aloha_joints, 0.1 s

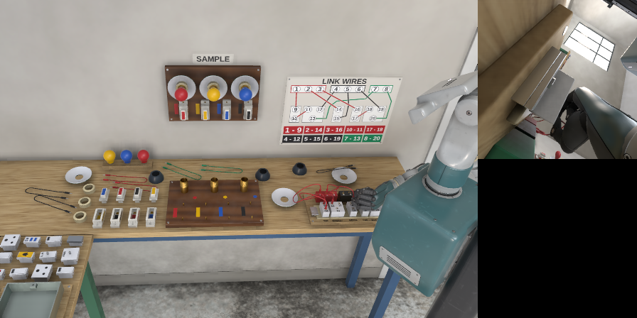R joints 67 87 -124 110 21 47 -61, 369 -221 922, 86 47 -18, -48 88 -4, 0, tips 18 39 106, 19 53 108, 7 45 62, -10 42 56, -22 42 51. Torso joints 755. Base. Camera -174 769 1916, 59 -51 -63, -63 -77 3
[1.178, 1.520, -2.163, 1.925, 0.368, 0.823, -1.066, 0.00, 0.018, 0.039, 0.106, 0.019, 0.053, 0.108, 0.007, 0.045, 0.062, -0.010, 0.042, 0.056, -0.022, 0.042, 0.051, 0.755, 0.000, 0.000, 0.000]

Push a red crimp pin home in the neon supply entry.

[1.173, 1.510, -2.164, 1.919, 0.378, 0.823, -1.077, 0.00, 0.022, 0.065, 0.086, 0.026, 0.028, 0.086, 0.007, 0.045, 0.063, -0.010, 0.042, 0.057, -0.022, 0.042, 0.051, 0.755, 0.000, 0.000, 0.000]
